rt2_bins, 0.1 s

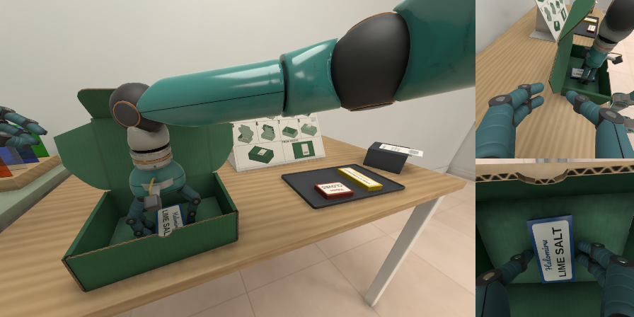R 486 23 801, 7 -1 -100, -4 100 -1, 67, tips 0 -42 146, 12 43 146, -12 41 146. L 565 232 986, 20 -73 -65, -97 -25 -2, 34, tips 0 26 145, 12 -25 147, -12 -25 147. Base. Head -19 24. Camera 195 -30 1063, 87 -30 -40, -33 -95 0

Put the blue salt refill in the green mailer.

0 128 128 132 128 128 128 118 128 128 128 128 128 129 128 128 128 128 128 128 128 128 128 186 128 128 128 128 128 128 128 128 128 128 128 128 128 128
